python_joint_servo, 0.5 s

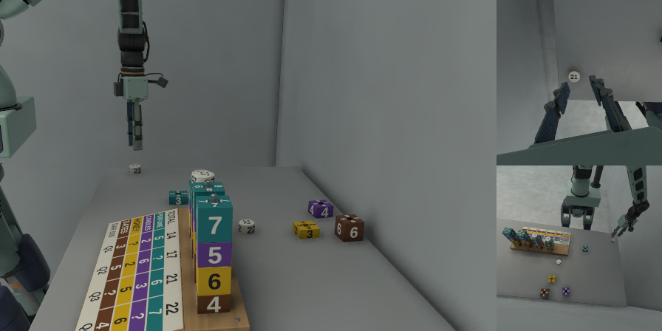R joints -9 45 46 117 -51 42 76, 328 311 901, 0 -1 -100, 21 -98 1, 48. Torso joints 416. Base. Camera 308 -993 1197, 25 93 -27, 97 -25 4
arm.servo_j([-0.156, 0.781, 0.809, 2.034, -0.884, 0.726, 1.329])
arm.gripper.move(0.048)
torso.move(0.416)
base.move(0.000, 0.000, 0.000)

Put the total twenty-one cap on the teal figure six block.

arm.servo_j([-0.212, 0.821, 0.772, 2.008, -0.916, 0.700, 1.362])
